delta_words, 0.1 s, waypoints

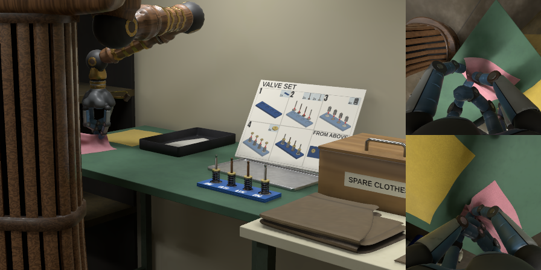R -393 492 2440, 0 100 1, -73 1 -69, 0, tips 0 35 114, 9 0 178, 0 -7 139, -10 0 178. L -532 440 2312, 0 100 0, -69 0 73, 0, tips 0 9 178, 37 0 179, 0 -11 178, 26 0 114. Base. Camera 1377, 0 20 98, 100 0 0

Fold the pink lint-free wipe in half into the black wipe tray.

R right 1 up 13 away 1t500500507i497500498m500494490r505500497 L up 2 tipaway 0t500497499i500500500m500505498r500500500 B500500500
